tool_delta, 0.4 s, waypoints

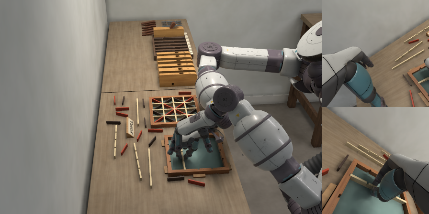R 78 1083 1251, -13 99 8, -99 -13 7, 0, tips 22 47 153, 25 70 155, 9 55 83. L 86 876 1043, 0 100 0, 100 0 7, 83, tips 22 14 152, 22 -126 154, 9 -55 93. Base. Camera 1109, -1 55 83, 100 2 0

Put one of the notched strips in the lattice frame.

R500500502t500497500i500503499m500500500 L500500500500500500501t500500500i500496498m500500501 B500500500
